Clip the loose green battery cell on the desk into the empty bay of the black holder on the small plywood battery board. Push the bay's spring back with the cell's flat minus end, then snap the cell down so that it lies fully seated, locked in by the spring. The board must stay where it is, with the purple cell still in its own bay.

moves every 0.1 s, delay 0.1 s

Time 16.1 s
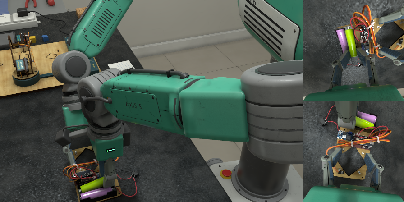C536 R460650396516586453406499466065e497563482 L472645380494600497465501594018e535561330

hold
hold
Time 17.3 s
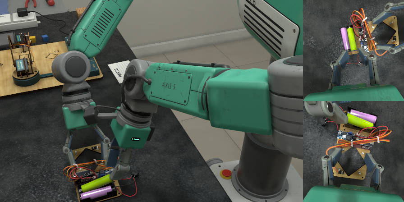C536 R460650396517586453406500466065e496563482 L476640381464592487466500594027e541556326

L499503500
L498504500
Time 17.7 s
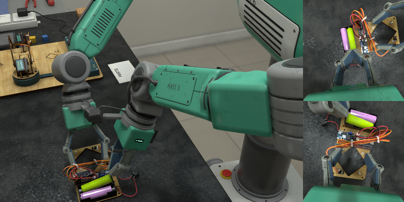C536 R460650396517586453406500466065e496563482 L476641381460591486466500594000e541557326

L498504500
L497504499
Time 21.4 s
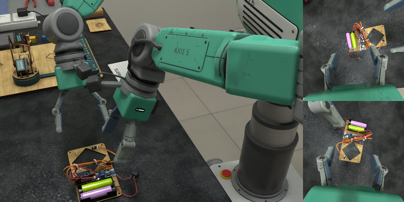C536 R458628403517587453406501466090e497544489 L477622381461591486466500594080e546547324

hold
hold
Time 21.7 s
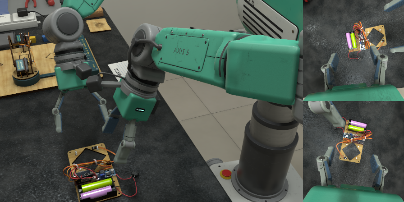C536 R458628403517587453406501466089e497544489 L477622381461591486466500594080e546547324

done
